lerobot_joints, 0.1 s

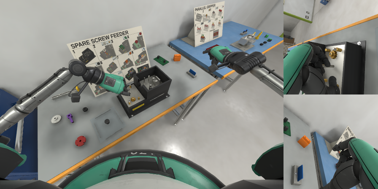R joints 16 66 -18 109 31 -38 27, 569 -365 1068, 49 -13 -86, 87 20 46, 72, tips 15 -12 123, 15 106 124, 6 43 75, -10 40 67, -22 39 59. L joints 28 50 -36 119 82 -69 -70, 398 103 1004, 37 -11 -92, 30 96 1, 12, tips 17 -28 106, 17 -66 107, 6 -43 73, -10 -41 64, -21 -39 57. Torso joints 366. Base. Head 0 52. Camera 86 0 1415, 60 0 -80, 0 -100 0
{"right_j1.pos": 15.6, "right_j2.pos": 65.8, "right_j3.pos": -17.5, "right_j4.pos": 108.5, "right_j5.pos": 30.9, "right_j6.pos": -37.5, "right_j7.pos": 26.9, "right_grip.pos": 75, "right_thumb_x.pos": 15.1, "right_thumb_y.pos": -12.3, "right_thumb_z.pos": 123.0, "right_index_x.pos": 15.5, "right_index_y.pos": 105.5, "right_index_z.pos": 123.8, "right_middle_x.pos": 5.9, "right_middle_y.pos": 43.4, "right_middle_z.pos": 74.5, "right_ring_x.pos": -9.7, "right_ring_y.pos": 39.7, "right_ring_z.pos": 66.6, "right_little_x.pos": -21.6, "right_little_y.pos": 38.7, "right_little_z.pos": 59.2, "left_j1.pos": 28.4, "left_j2.pos": 50.4, "left_j3.pos": -35.5, "left_j4.pos": 119.4, "left_j5.pos": 81.5, "left_j6.pos": -69.0, "left_j7.pos": -70.1, "left_grip.pos": 12, "left_thumb_x.pos": 17.4, "left_thumb_y.pos": -27.6, "left_thumb_z.pos": 106.2, "left_index_x.pos": 17.4, "left_index_y.pos": -66.1, "left_index_z.pos": 107.4, "left_middle_x.pos": 6.3, "left_middle_y.pos": -43.0, "left_middle_z.pos": 73.0, "left_ring_x.pos": -9.9, "left_ring_y.pos": -40.8, "left_ring_z.pos": 63.5, "left_little_x.pos": -21.4, "left_little_y.pos": -39.5, "left_little_z.pos": 57.3, "t1.pos": 365.7, "forward.pos": 0.0, "left.pos": 0.0, "turn_left.pos": 0.0, "pan.pos": -0.1, "tilt.pos": 52.0}

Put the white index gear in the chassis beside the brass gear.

{"right_j1.pos": 15.6, "right_j2.pos": 65.8, "right_j3.pos": -17.6, "right_j4.pos": 108.5, "right_j5.pos": 30.8, "right_j6.pos": -37.6, "right_j7.pos": 26.9, "right_grip.pos": 74, "right_thumb_x.pos": 14.9, "right_thumb_y.pos": -12.0, "right_thumb_z.pos": 123.1, "right_index_x.pos": 15.7, "right_index_y.pos": 105.6, "right_index_z.pos": 124.2, "right_middle_x.pos": 5.8, "right_middle_y.pos": 43.2, "right_middle_z.pos": 75.3, "right_ring_x.pos": -9.5, "right_ring_y.pos": 39.4, "right_ring_z.pos": 66.5, "right_little_x.pos": -21.4, "right_little_y.pos": 38.7, "right_little_z.pos": 59.2, "left_j1.pos": 20.8, "left_j2.pos": 59.3, "left_j3.pos": -27.8, "left_j4.pos": 121.8, "left_j5.pos": 83.7, "left_j6.pos": -60.8, "left_j7.pos": -69.5, "left_grip.pos": 12, "left_thumb_x.pos": 17.3, "left_thumb_y.pos": -27.6, "left_thumb_z.pos": 106.2, "left_index_x.pos": 17.1, "left_index_y.pos": -65.9, "left_index_z.pos": 107.3, "left_middle_x.pos": 6.3, "left_middle_y.pos": -43.2, "left_middle_z.pos": 73.5, "left_ring_x.pos": -9.9, "left_ring_y.pos": -40.2, "left_ring_z.pos": 64.8, "left_little_x.pos": -21.4, "left_little_y.pos": -39.5, "left_little_z.pos": 59.3, "t1.pos": 365.7, "forward.pos": 0.0, "left.pos": 0.1, "turn_left.pos": 0.0, "pan.pos": -0.1, "tilt.pos": 52.0}
